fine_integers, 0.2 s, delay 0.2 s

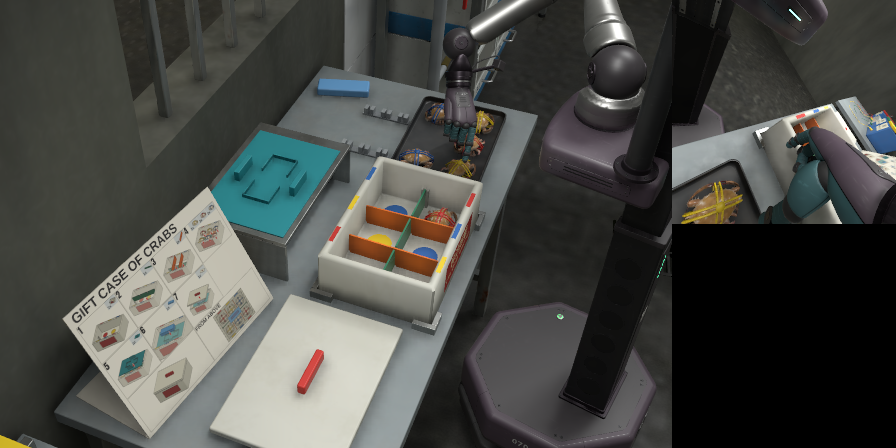R 367 73 147, 8 7 -99, -67 74 0, 67, tips 15 -9 123, 15 103 124, 6 44 74, -10 40 66, -22 39 60. Base. Camera -289 1613 1429, 40 -61 -69, -83 -55 0
36657,7343,14680,-10886,28414,610,6699,1513,-869,12350,1498,10291,12441,633,4369,7400,-994,3989,6601,-2155,3864,5976,0,0,0

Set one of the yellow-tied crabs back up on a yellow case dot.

38297,1335,9149,-9775,28789,454,6664,1520,-880,12347,1506,10332,12431,634,4370,7411,-1000,3990,6562,-2130,3859,5980,-1,0,-1
